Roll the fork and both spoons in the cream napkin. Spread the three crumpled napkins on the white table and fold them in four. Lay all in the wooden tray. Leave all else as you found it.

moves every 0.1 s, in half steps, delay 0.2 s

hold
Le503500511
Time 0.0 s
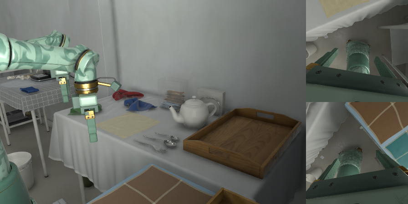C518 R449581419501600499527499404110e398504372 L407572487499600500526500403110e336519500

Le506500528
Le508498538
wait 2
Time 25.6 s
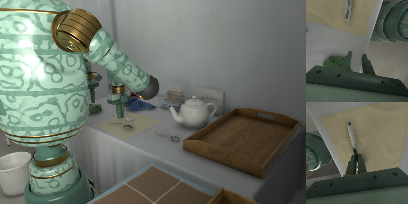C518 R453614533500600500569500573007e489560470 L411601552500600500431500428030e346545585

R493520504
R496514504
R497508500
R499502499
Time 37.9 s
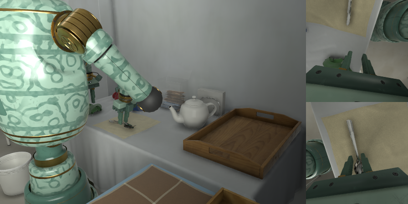C518 R456620531481597517569500573025e492566454 L411601552500600500431500428030e346545585

hold
hold
R499496499
R500490497 L503500497
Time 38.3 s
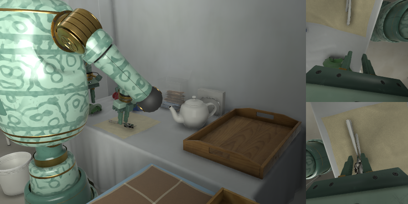C518 R456620531481597517569500573025e492566454 L411601552500600500431500428030e346545585

R501484499499500499500 L507504493
R503476497498500496500 L511506488
R501470496497502497500 L514510483500500500497
R503472494496502496500 L518512478
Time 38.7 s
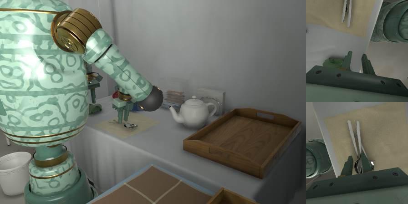C518 R456617530482597517569500573025e492566454 L412601551500600500431500428030e347546584

R504478493494500494500 L522514477
R503490486494500494500 L525516474
R501498479493500493500 L525520474
R499500466491500492500 L525520471
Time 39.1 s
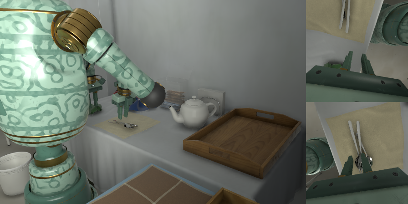C518 R457612529485598514569500572025e494563456 L416604547500600500431500428027e352549583

R499502458490500490500 L523520473500500500497
R499504452490500490500 L524520475
R497504448488498489500 L521522478
R497504448490498490500 L517522483
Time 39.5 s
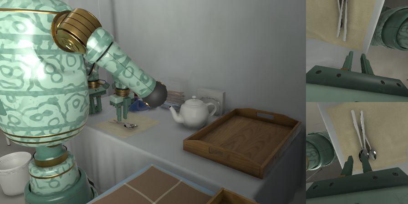C518 R457612522492599508569500572025e496562455 L421609541499600500431500428024e359553580

R498506453491500492500 L511520486
R498508465493500493500 L510520490
R498508476496500496500 L507522493
R498514484497500497500e493510487 L506526494
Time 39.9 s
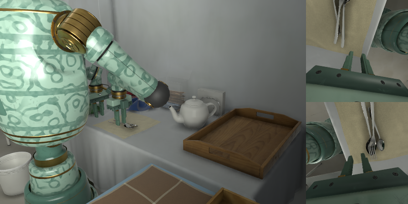C518 R456614511498600502569500572025e498562452 L424614538499600500431500428024e364557577

R498522490 L506526494
R500528494 L504526496
R501530496 L503524497
R500526497 L503518497
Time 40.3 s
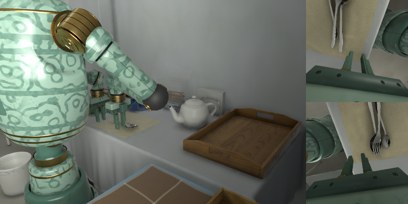C518 R456617508500600500569500572025e497563449 L426619536499600500431500428024e364560574

R499520499 L501510499
R499510499 L500504497
hold
hold
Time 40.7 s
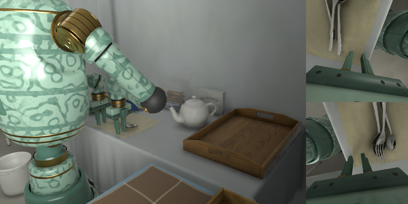C518 R456623508500600500569500572025e495565448 L426623536499600500431500428024e364562573

hold
R501492501500500500510
R501486501500500500520
R502478504
R503472506500500500510
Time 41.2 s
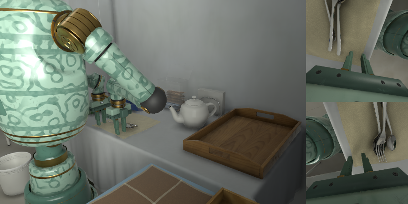C518 R456622508500600500569500572035e495565448 L426623536500600500431500428024e364562572

R503474508
R504480510500500500510
R507486515
R512494522500500500509
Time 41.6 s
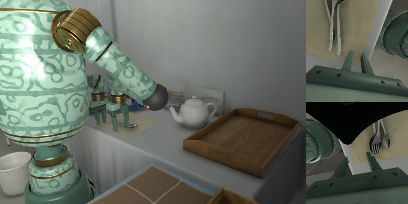C518 R457617509500600500569500572055e497563449 L426623536500600500431500428024e364562572

R518498534
R524498542500500500509
R525498543
R522498541500500500509
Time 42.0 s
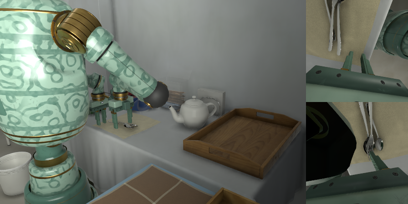C518 R459616514500600500569500572074e497562453 L426623536500600500431500428024e364562572

R519498532
R513500524
R509508514
R504518507
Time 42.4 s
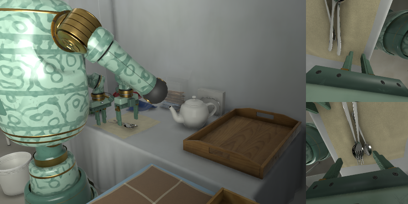C518 R464615522500600499569501572092e496560459 L426623536500600500431500428024e364562572

R500530503
R500536503
R500532500
R500524500e487514493
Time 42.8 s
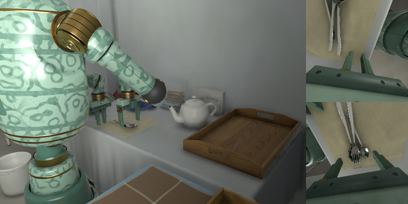C518 R465619525500600499569501572092e495561460 L426623536500600500431500428024e364562572

R500512500
hold
hold
R500498500500500500497
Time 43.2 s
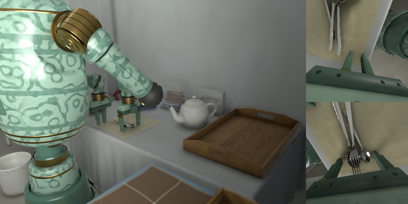C518 R466625525500600499569501572092e492564459 L426623536500600500431500428024e364562572

hold
hold
R500500500500500500497
hold
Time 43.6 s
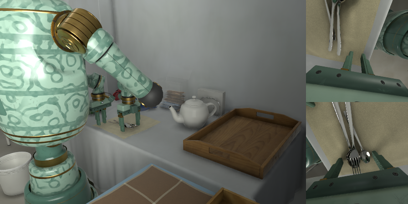C518 R466625525500600499569501572089e492564459 L426623536500600500431500428024e364562572

R499498499500500500497
R499498499
hold
R500500500501500499497
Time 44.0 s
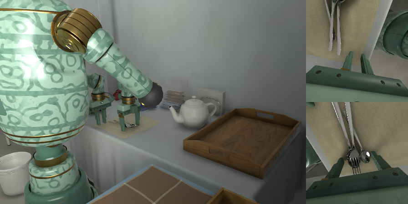C518 R466625525500600499569501572083e492564459 L426623536500600500431500428024e364562572

hold
R500500500500500500497
hold
hold
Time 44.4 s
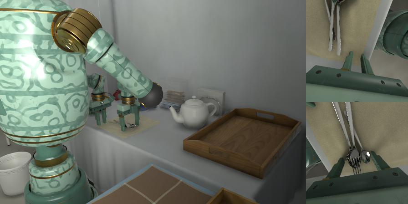C518 R466625525500600500569500572080e492564459 L426623536500600500431500428024e364562572

R499498499500500500497
hold
R500500500500500500497
R500500500
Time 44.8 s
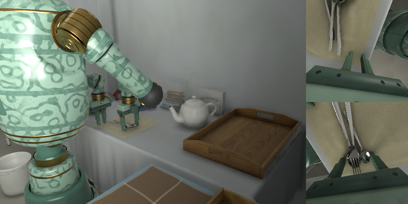C518 R466625525500600500569500572074e492564459 L426623536500600500431500428024e364562572

hold
R499498499500500500497
hold
R500500500500500500497
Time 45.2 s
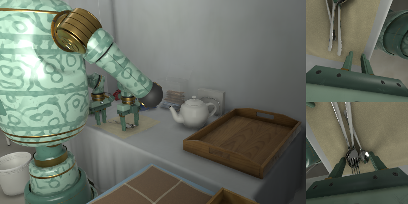C518 R466625525500600500569500572071e492564459 L426623536500600500431500428024e364562572

hold
hold
R500498500500500500497
hold
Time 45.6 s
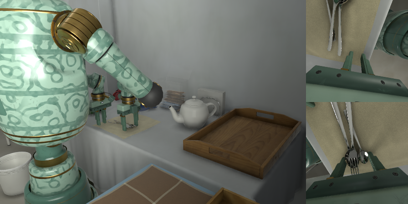C518 R466625525500600499569500572065e492564459 L426623536500600500431500428024e364562572

R500500500500500500497
hold
R499500499500500500497
R499498499
